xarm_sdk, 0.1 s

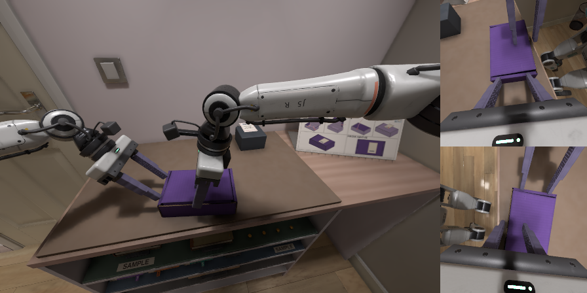R 405 70 94, 0 26 -97, 100 8 2, 50. L 445 196 78, 5 -60 -80, -100 -8 0, 70. Base. Camera 156 2 436, 81 2 -59, 3 -100 0
right.set_servo_cartesian([405.1, 69.6, 93.9, 179.1, -14.8, 94.6])
right.set_gripper_position(329)
left.set_servo_cartesian([445.4, 195.5, 78.4, -179.8, -37.0, -85.6])
left.set_gripper_position(462)
base.move(0.0, 0.0, 0.0)

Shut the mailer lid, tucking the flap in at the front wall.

right.set_servo_cartesian([404.6, 70.6, 85.1, 179.8, -15.1, 94.8])
left.set_servo_cartesian([444.9, 196.2, 68.7, -180.1, -35.8, -85.6])
left.set_gripper_position(463)
base.move(-0.1, 0.0, 0.0)
